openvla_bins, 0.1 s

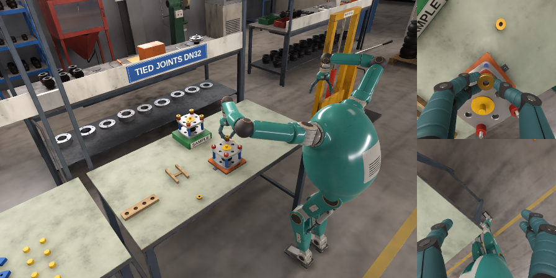R 793 -340 1984, 5 82 57, 100 -3 -6, 121, tips 0 -70 145, 12 68 146, -12 68 147. L 116 -15 1715, 4 82 58, 100 0 -7, 18, tips 0 19 145, 12 -18 146, -12 -15 146. Base. Camera 1111, -5 -82 -57

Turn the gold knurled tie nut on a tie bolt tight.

128 128 128 128 128 128 243 128 128 128 128 128 128 128 128 128 128 128 128 128 133 131 6 128 130 129 128 127 128 128 128 128 128 128 128
